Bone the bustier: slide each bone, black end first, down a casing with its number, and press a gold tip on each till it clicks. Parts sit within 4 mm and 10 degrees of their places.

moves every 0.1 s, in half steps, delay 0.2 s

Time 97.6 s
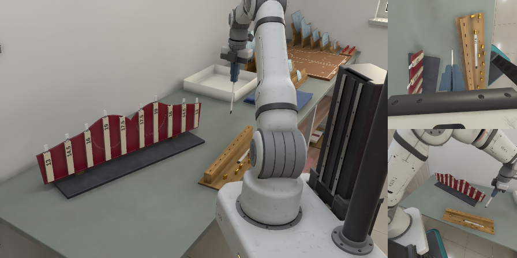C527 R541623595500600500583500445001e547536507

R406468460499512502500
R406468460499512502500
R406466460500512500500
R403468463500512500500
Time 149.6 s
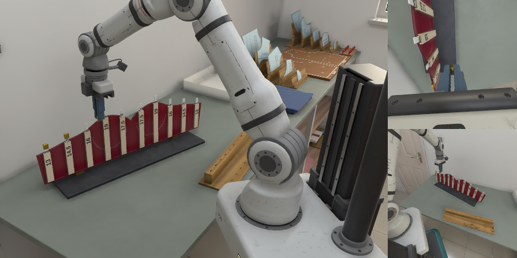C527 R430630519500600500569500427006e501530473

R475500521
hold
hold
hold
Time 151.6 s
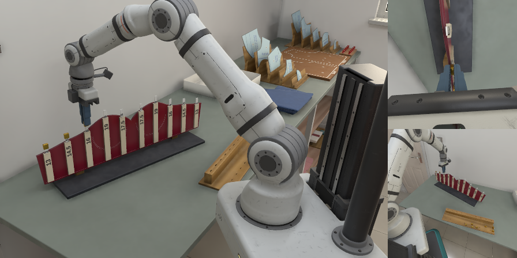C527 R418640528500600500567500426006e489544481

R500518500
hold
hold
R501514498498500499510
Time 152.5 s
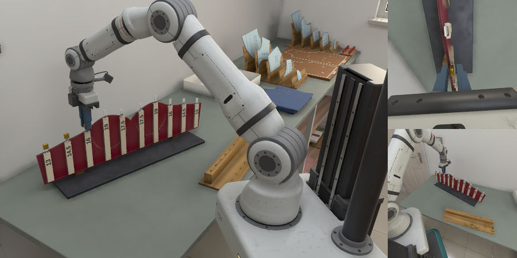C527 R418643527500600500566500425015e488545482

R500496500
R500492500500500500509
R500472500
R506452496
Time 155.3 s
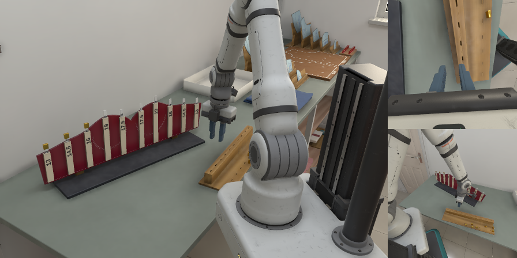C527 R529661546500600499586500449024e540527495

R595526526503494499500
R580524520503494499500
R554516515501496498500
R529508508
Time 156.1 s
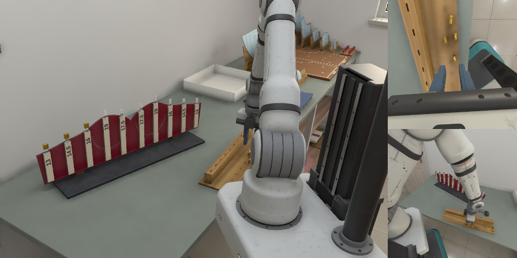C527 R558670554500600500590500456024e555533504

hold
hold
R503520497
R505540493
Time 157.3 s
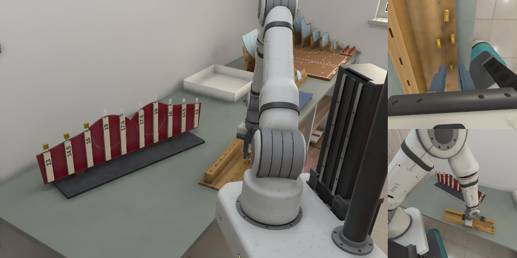C527 R559685553500600500590500457024e557542513

hold
R500500500500500500476
hold
hold
hold
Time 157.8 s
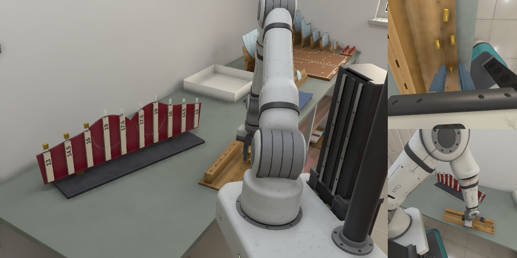C527 R559686553500600500590500457024e557543515

hold
hold
hold
hold
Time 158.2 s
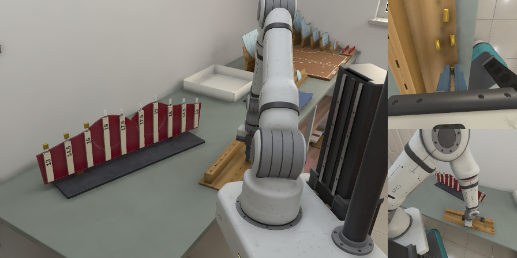C527 R559686553500600500590500457006e557543515

R500472500
R496444499
R479422494
R457416491498504499500
R431426486498506499500
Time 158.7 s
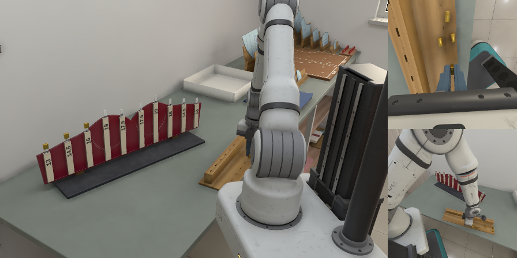C527 R559679552500600500590500457006e556539511

R410442478500508500500
R400454477500508500500
R399456479499510502500
R400458477499510502500
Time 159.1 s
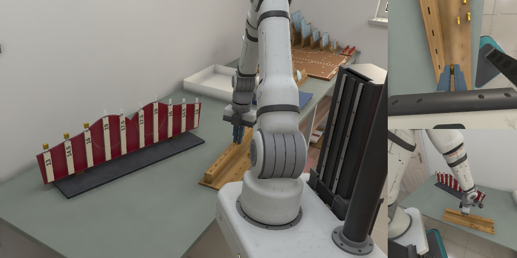C527 R543664549501600500588500452006e548529499

R400458477499508502500
R398458476499508502500
R398456476499510502500
R400456477499510502500
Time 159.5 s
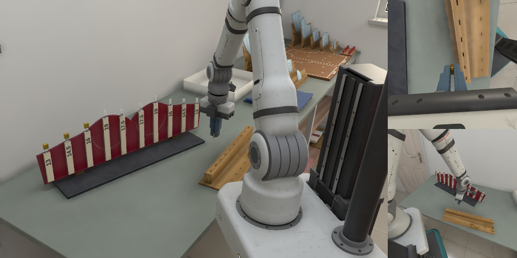C527 R522655544500600500585500447006e539524490

R400456477499508502500
R399458479500508500500
R397458478498508499500
R398458476497508501500
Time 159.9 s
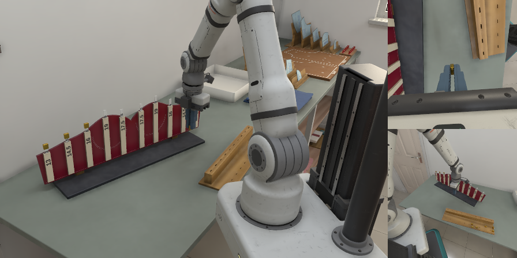C527 R500646539500600501581500441006e531522482

R400458477499510502500
R400456477499510502500
R400456477499508502500
R400458477499508502500
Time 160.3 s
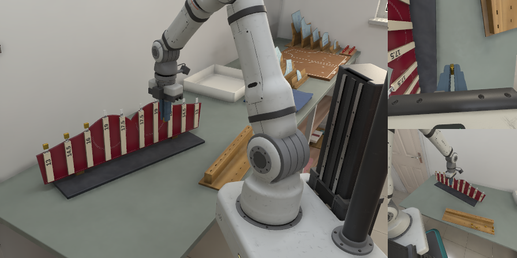C527 R479637535501600500577500436006e524521477

R400458477500510500500
R399460481500510500500
R398462487499508502500
R408472503499508502500
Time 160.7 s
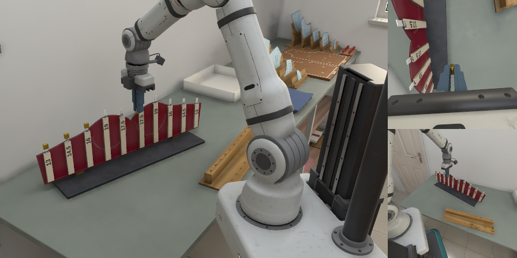C527 R458627530501600500572500431006e517523475

R420482516500508500500
R439492527500506500500
R455498531499504502500
R477500522
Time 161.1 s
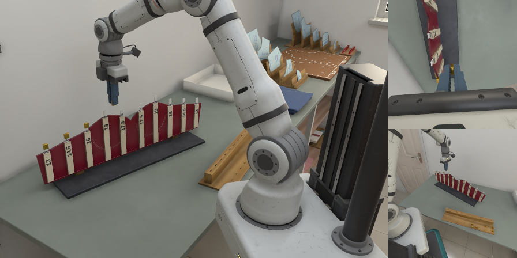C527 R439622531501600500568500427006e507529477

hold
hold
hold
R492510512500502500500
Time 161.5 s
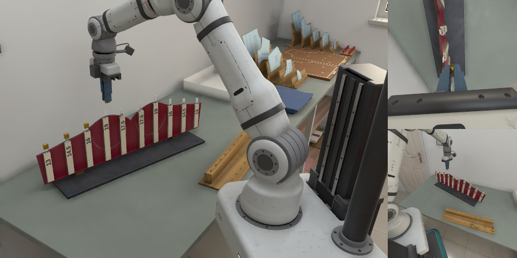C527 R435622535500600500567500426006e502533480

R482520521
R481530523500502500500
R486530516
R493528508
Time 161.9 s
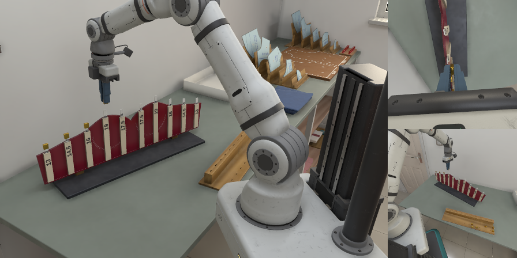C527 R432625538500600500566500425006e501535482

R499524502
R500522500
R500518500
R500510500
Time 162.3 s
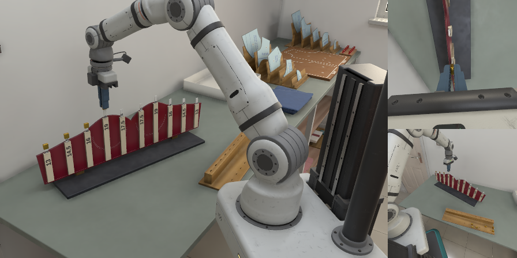C527 R431630539500600500566500425006e498538484

hold
hold
hold
R500510500
R500518500
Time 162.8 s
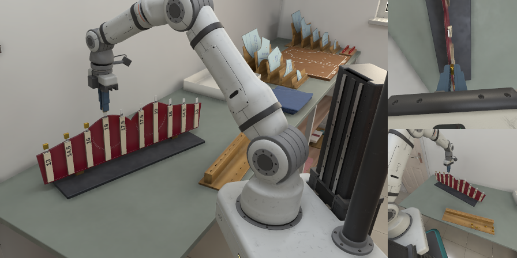C527 R431632539500600500566500425006e497539485

R500522500
R500524500501498498500
R501520498
hold
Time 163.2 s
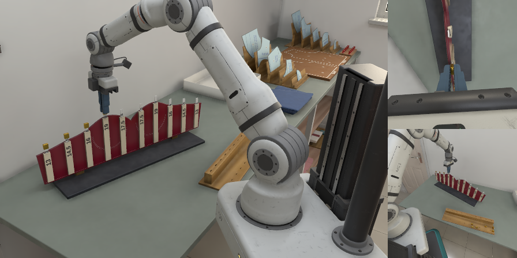C527 R431634539499600500566501425006e497540485

hold
hold
R500514500498500499510
R500510500498500499509
R499504502
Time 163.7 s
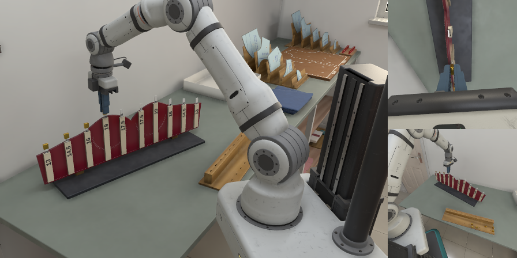C527 R431634539499600501566501425006e497540485

R502492501
hold
R500498500
R498498499
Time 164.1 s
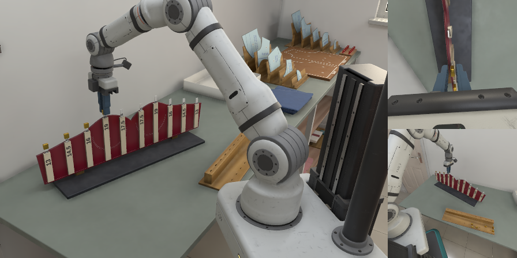C527 R431635539500600500566500425015e497540485

R501492498
R502470501
R508452503
R540464508500498500500
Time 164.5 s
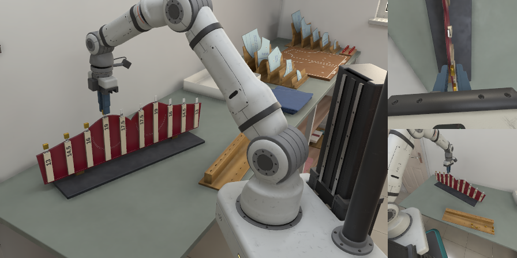C527 R431634539500600500566500425015e497540485

R577494515500494500500
R601518521500492500500
R607528521500492500500
R605534521501492498500
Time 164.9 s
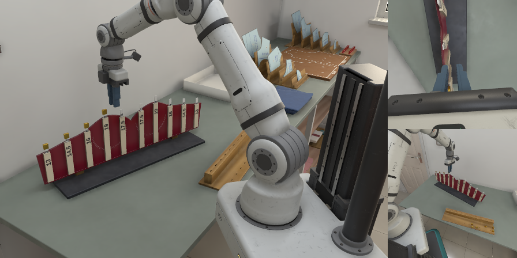C527 R442629541500600500569501427015e503534484

R607536521501490498500
R607534521500490500500
R607534521500492500500
R606534523501492498500
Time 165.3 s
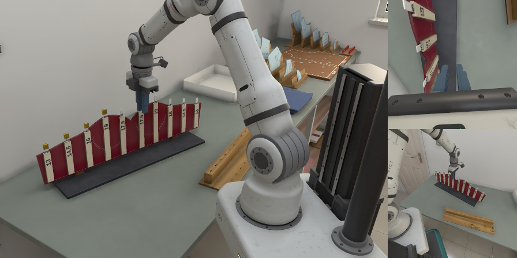C527 R465636546500600500573500432015e513529485

R606536523501492498500
R607534521501492498500
R607534521501492498500
R607534521500492500500
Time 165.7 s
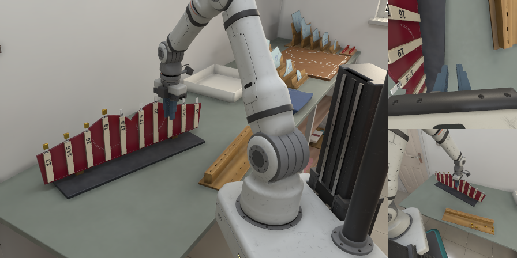C527 R487644550500600500577500436015e523527488

R605536521500492500500
R607536521501490498500
R607536521501490498500
R607536521501492498500
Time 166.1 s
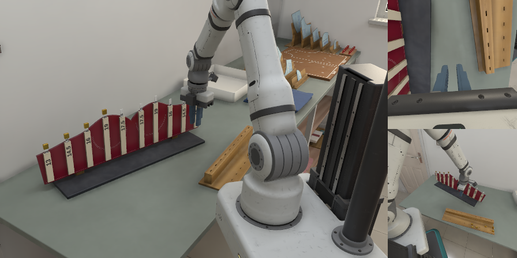C527 R510651555499600500581501441015e531527492

R607534521501492498500
R605534521501492498500
R605536521500492500500
R607536521500492500500
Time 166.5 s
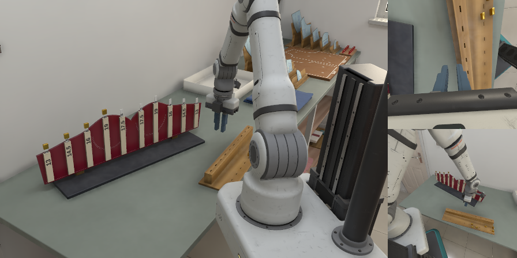C527 R533659559500600500585500447015e541530499

R607534521501492498500
R597530520501492498500
R581528516501492498500
R555518511
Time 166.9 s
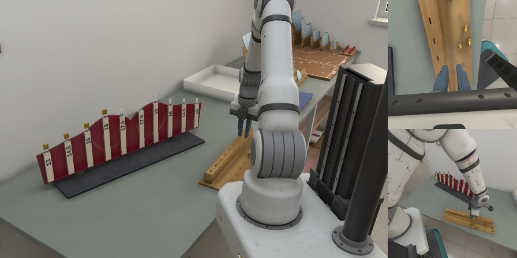C527 R555666563500600500588500452015e552534506

R530510506
R512504502
hold
R500500500500500500500
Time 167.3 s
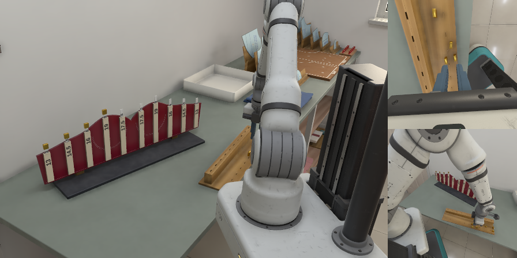C527 R565670565500600500589500455015e559538509

hold
hold
R503520499500506500500
R506540496500512500500
R508548496500514500500
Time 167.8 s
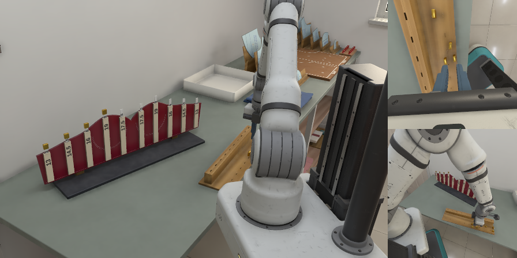C527 R566670565500600500589500454015e559538509

R505542498500510500500
R503536497
R501534498500502500500
R500530500
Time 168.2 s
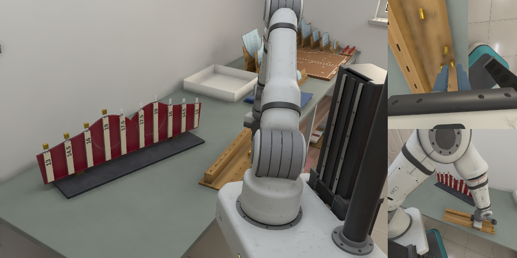C527 R567680565500600500585500447015e561543514

R500526500
R500516500
R500506500
hold
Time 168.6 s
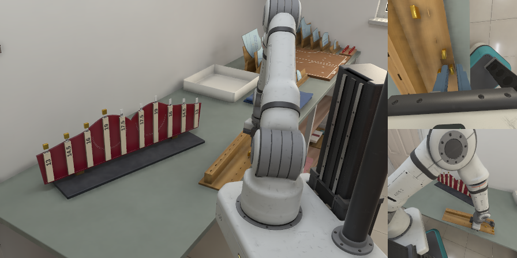C527 R567686565500600500585500447015e561547518

R500498500500500500485
hold
R500500500
hold
hold
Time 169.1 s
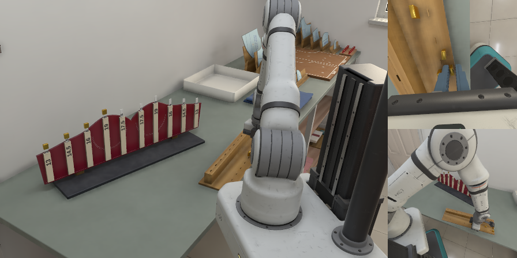C527 R567686565500600500585500447008e561548518

hold
R500476500
R497448501
R486424497
